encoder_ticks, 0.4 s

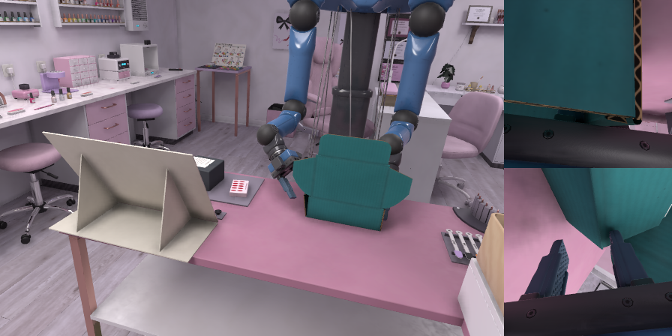R joints 6 -1 95 49 -62 0, 554 -116 71, 57 61 -54, 2 65 76, 48. L joints -13 -2 97 -9 -58 13, 557 133 31, 63 -2 -78, 3 100 1, 13. Torso joints 708. Base. Camera 1532 1 546, -89 -24 -39, -28 96 4
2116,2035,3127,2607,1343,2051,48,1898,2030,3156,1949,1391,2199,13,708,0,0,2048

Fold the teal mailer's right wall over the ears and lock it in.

2063,2013,3163,2555,1412,2106,48,1897,2029,3137,1945,1421,2207,0,707,0,0,2048
